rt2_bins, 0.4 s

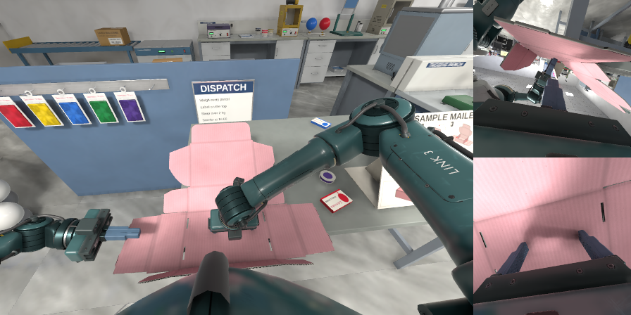R 358 -26 817, 26 0 -97, -2 -100 0, 100. L 346 231 866, 1 -97 -24, 100 1 0, 0. Base. Head -6 42. Camera 111 -9 1317, 74 -8 -67, -11 -99 0

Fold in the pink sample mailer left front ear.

0 128 128 128 128 128 128 23 59 127 113 133 127 123 255 128 128 128 128 128
